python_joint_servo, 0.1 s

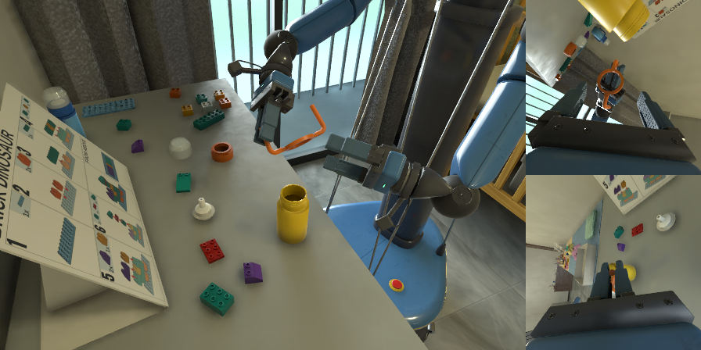R joints -5 -15 95 58 -38 166, 475 -62 164, 67 58 -46, 8 -67 -74, 12. L joints 7 -6 56 109 -80 167, 395 47 148, 46 -88 12, 40 33 85, 91. Torso joints 815. Base. Camera 811 381 533, -46 -61 -64, -79 61 -2
right.servo_j([-0.096, -0.265, 1.657, 1.012, -0.656, 2.905])
right.gripper.move(0.012)
left.servo_j([0.130, -0.109, 0.974, 1.899, -1.390, 2.922])
left.gripper.move(0.091)
torso.move(0.815)
base.move(0.000, 0.000, 0.000)

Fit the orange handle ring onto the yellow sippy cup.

right.servo_j([-0.074, -0.258, 1.564, 1.296, -0.665, 2.795])
right.gripper.move(0.006)
left.servo_j([0.131, -0.109, 0.974, 1.898, -1.390, 2.922])
